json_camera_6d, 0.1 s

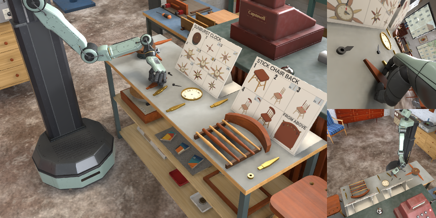R -47 -143 2044, -21 91 35, 68 39 -62, 14, tips 22 33 128, 23 79 130, 8 52 88, -13 49 78. Base. Camera 1105, -5 -80 -60
{"arm": {"position": [-0.047, -0.143, 2.044], "rotation": [0.700, -0.111, 0.705, 0.683, 0.391, -0.617], "gripper": 0.014, "thumb": [0.022, 0.033, 0.128], "index": [0.023, 0.079, 0.130], "middle": [0.008, 0.052, 0.088], "ring": [-0.013, 0.049, 0.078]}, "base": [0.000, 0.000, 0.000]}

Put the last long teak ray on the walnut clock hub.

{"arm": {"position": [-0.047, -0.142, 2.045], "rotation": [0.698, -0.109, 0.708, 0.684, 0.393, -0.614], "gripper": 0.000, "thumb": [0.023, 0.046, 0.124], "index": [0.025, 0.066, 0.124], "middle": [0.008, 0.052, 0.084], "ring": [-0.013, 0.049, 0.074]}, "base": [0.000, 0.000, 0.001]}
